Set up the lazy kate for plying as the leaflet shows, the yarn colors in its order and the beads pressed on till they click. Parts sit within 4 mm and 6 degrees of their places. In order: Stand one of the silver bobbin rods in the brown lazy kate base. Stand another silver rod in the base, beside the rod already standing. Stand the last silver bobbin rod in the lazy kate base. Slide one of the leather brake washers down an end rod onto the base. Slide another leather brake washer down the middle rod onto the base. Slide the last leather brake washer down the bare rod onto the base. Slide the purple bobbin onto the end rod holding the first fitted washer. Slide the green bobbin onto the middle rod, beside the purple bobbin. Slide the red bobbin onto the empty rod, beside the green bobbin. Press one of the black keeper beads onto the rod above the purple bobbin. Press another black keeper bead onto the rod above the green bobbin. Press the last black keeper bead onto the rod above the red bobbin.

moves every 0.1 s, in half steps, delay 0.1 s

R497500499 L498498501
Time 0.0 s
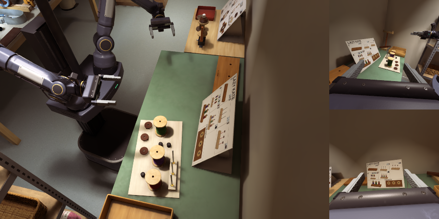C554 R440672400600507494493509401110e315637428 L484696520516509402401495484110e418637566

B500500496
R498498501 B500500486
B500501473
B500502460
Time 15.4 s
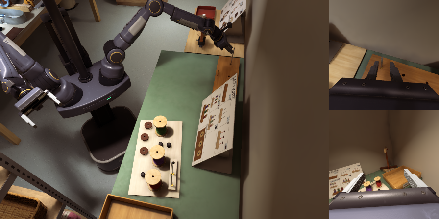C554 R375672372578507438437509422110e288637467 L585731526568573499499500400031e474661537

L422452429500510500500
L425464418500512500500
L428470412500512500500
L434478409498512501500
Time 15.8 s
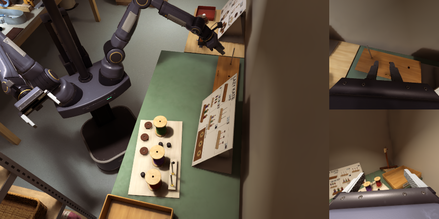C554 R375672372578507438437509423110e288637467 L568722510568573494491501400031e461646532

L437484407498512501500
L439488401500514500500
L441490400501516502500
L443494401501514502500
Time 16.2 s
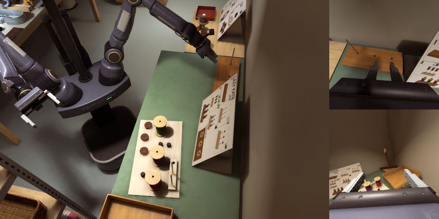C554 R375672372578507438437509423110e288637467 L555718489567573488481500402031e454639527

L445496400500514500500
L445498396498516501500
L446498397498516501500
L447500395500518500500
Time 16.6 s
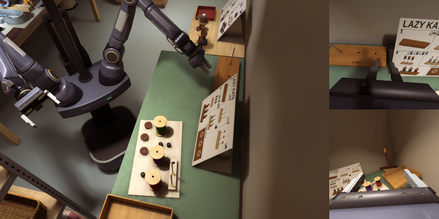C554 R375672372578507438437509423110e288637467 L544718467565574480471500404031e452638523

L447502395500518500500
L448502398500516500500
L448502396500516500500
L449500400498516501500
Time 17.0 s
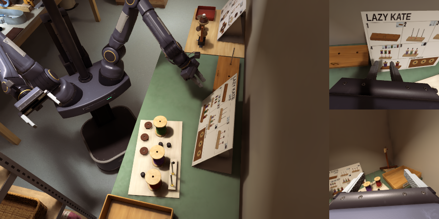C554 R375672372578507438437509423110e288637467 L533718444562574473459501409031e455639518

L448500396498516501500
L448500396499516498500
L448502396499518498500
L448500396500516500500
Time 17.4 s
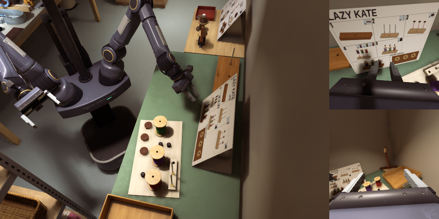C554 R375672372578507438437509423110e288637467 L522719422558573465448500414031e461642510

L448500398500516500500
L446500397500516500500
L447502399500514500500
L447502399497514499500
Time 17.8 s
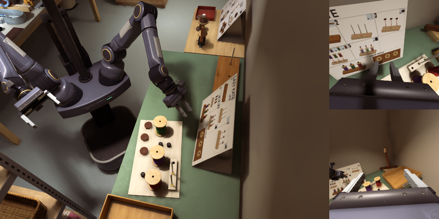C554 R375672372578507438437509423110e288637467 L511719399554574459439500421031e466647497

L448500398497514499500
L448500398500512500500
L447500399500512500500
L447502399499512498500
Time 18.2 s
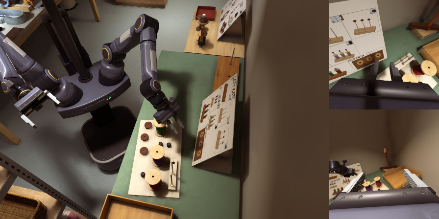C554 R375672372578507438437509423110e288637467 L500720376549574454431500427031e467654481

L451502403497510499500
L456508408498508501500
L466514423500506500500
L483518448499504498500
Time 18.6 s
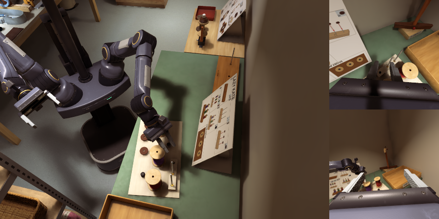C554 R375672372578507438437509423110e288637467 L490722356546574450427500432031e464663464

L495518471
L500510488498502501500
hold
hold
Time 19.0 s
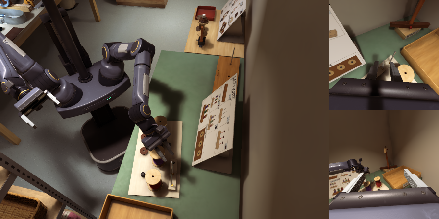C554 R375672372578507438437509422110e288637468 L489725349545573449425500433031e462668457

hold
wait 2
L503500505
hold
L500498504
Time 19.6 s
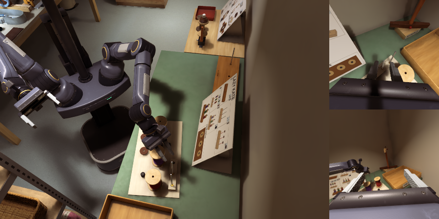C554 R375672372578507438437509422110e288637467 L489725350545573449425500434031e463668457

hold
L499498503
L501500502
L505512497
L509528491
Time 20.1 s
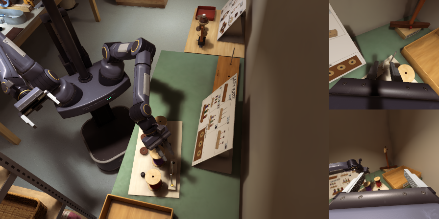C554 R375672372578507438437509422110e288637467 L489726350545573449425500434031e463668457

L515544485
L517554481
L515544485499500498500
L508528489
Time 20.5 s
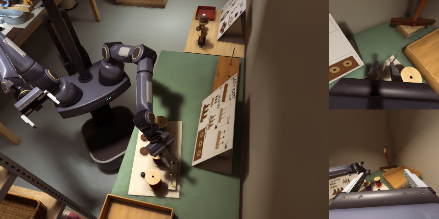C554 R375672372578507438437509422110e288637467 L493736346545574449425500433031e463674453

L504514495
L502508499
hold
hold
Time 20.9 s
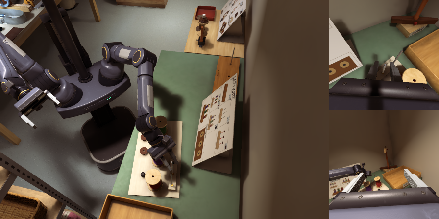C554 R375672372578507438437509422110e288637468 L493739345545573449425500433031e463677451

L501498502500500500469
hold
hold
hold
hold
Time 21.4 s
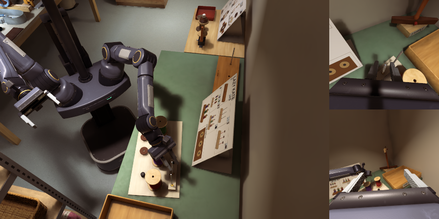C554 R375672372578507438437509422110e288637467 L494739345545573449425500433031e463678451

hold
hold
hold
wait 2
L498480501
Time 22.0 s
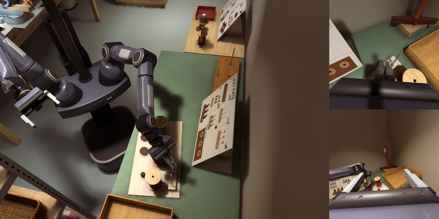C554 R375672372578507438437509422110e288637467 L494739345545573449425500433005e463678451

L499458503
L499432507
L501418515500498500500
L506422545500496500500
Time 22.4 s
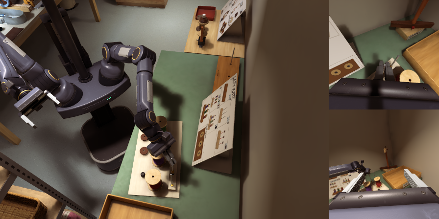C554 R375672372578507438437509422110e288637468 L494731345545573449425500433005e463675452

L513438577500494500500
L518458602500492500500
L517472609500490500500
L520482615500488500500
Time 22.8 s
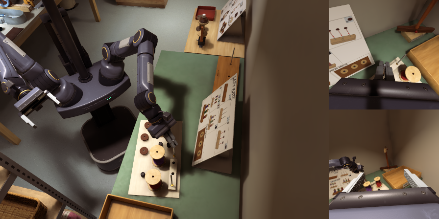C554 R375672372578507438438509422110e288637467 L496717362548573451429500430005e465662466

L520488615501488502500
L519492617501488502500
L519494617501488502500
L521494616500486500500
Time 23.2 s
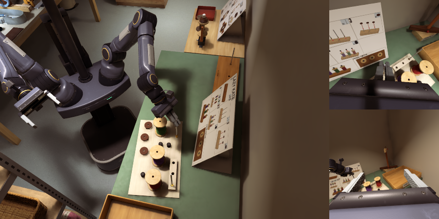C554 R375672372578507438438509422110e288637467 L500715387552573455435500424005e465650486

L525492616502486499500
L530492616502484499500
L534494611501484502500
L540496610501484502500
